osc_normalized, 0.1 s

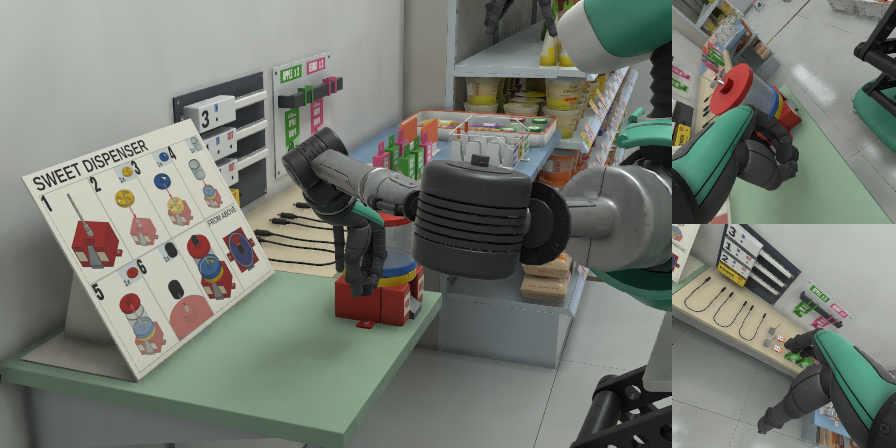R 406 -437 394, 0 0 -100, 100 0 0, 96, tips 15 -12 123, 21 106 124, 4 106 125, -13 107 122, -28 104 102. L 441 177 104, 0 0 -100, 1 100 0, 22, tips 15 -28 124, 22 -65 125, 4 -66 125, -12 -60 122, -28 -61 109. Base. Camera -23 1174 539, 43 -85 -30, -89 -45 -1

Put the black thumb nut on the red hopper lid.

[0.000, 0.000, 0.000, 0.000, 0.000, 0.000, -1.00, 0.000, 0.000, 0.000, 0.000, 0.000, 0.000, 0.000, 0.000, 0.000, 0.000, 0.000, 0.000, 0.000, 0.000, 0.000, 0.016, -0.061, 0.123, 0.000, 0.000, 0.000, 0.84, 0.000, 0.000, 0.000, 0.000, 0.000, 0.000, 0.000, 0.000, 0.000, 0.000, 0.000, 0.000, 0.000, 0.000, 0.000, 0.000, 0.000, 0.000]
